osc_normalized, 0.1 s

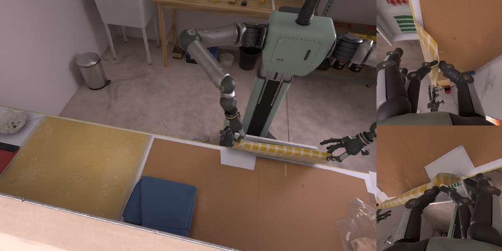R 532 -196 1006, 16 34 -93, -36 -85 -38, 0, tips 0 -8 146, 23 78 145, 0 9 148, -23 78 145. L 529 242 1008, 18 -50 -85, 98 1 20, 0, tips 0 7 145, 23 -78 145, 0 -9 148, -23 -77 145. Base. Camera 1230 -285 1979, -59 -14 -79, -23 97 1

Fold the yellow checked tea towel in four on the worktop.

[0.067, -0.001, -0.014, 0.000, -0.004, 0.002, 1.00, 0.000, 0.000, 0.000, 0.000, 0.000, 0.000, 0.000, 0.000, 0.000, 0.000, 0.000, 0.000, 0.068, 0.001, -0.015, 0.005, -0.004, 0.005, 1.00, 0.000, 0.000, 0.000, 0.000, 0.000, 0.000, 0.000, 0.000, 0.000, 0.000, 0.000, 0.000, 0.000, 0.000, 0.000]
